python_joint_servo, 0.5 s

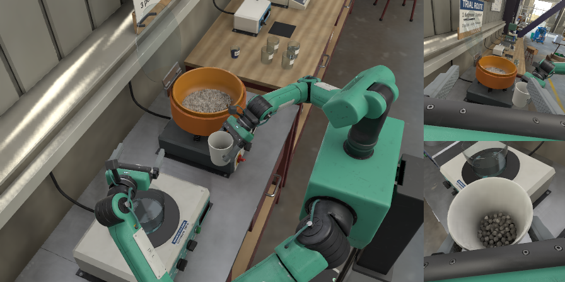R joints 44 48 -49 136 -126 62 20, 489 -74 308, 46 66 -60, 81 -58 -1, 83. L joints 52 46 -18 100 -59 66 -38, 610 216 558, 21 -97 -9, -98 -21 1, 110. Torso joints 783. Camera 123 825 1438, 27 -61 -74, -92 -40 -1
right.servo_j([0.760, 0.829, -0.856, 2.373, -2.200, 1.082, 0.349])
right.gripper.move(0.083)
left.servo_j([0.914, 0.796, -0.321, 1.747, -1.023, 1.147, -0.659])
left.gripper.move(0.110)
torso.move(0.783)

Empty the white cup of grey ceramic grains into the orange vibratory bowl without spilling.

right.servo_j([0.819, 0.890, -0.709, 2.306, -2.129, 1.172, 0.597])
right.gripper.move(0.080)
left.servo_j([0.913, 0.796, -0.321, 1.748, -1.023, 1.146, -0.660])
